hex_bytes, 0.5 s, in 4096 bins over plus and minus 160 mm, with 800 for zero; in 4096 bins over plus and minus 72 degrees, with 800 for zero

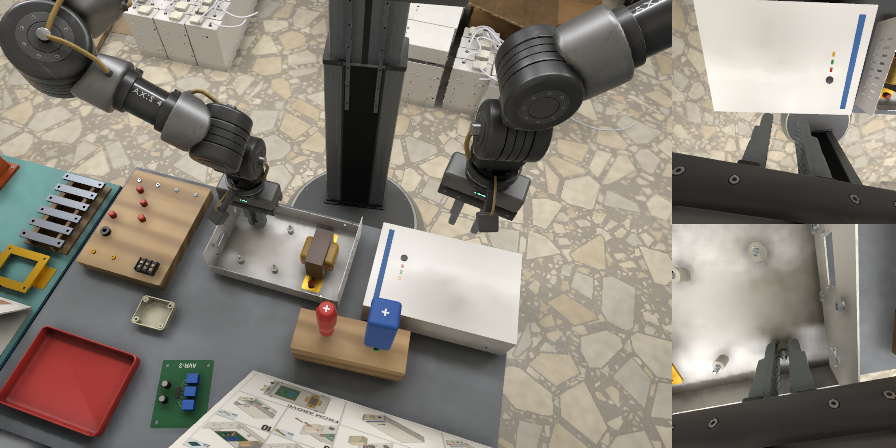R -160 776 467, 0 100 0, -96 0 28, 12. L 209 600 360, 0 100 0, -89 0 45, 26. Base. Camera 794, 0 86 51, 100 0 0

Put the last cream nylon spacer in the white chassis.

7FF7FF7DF8008057FEC8F800800800800800800C3D800800800
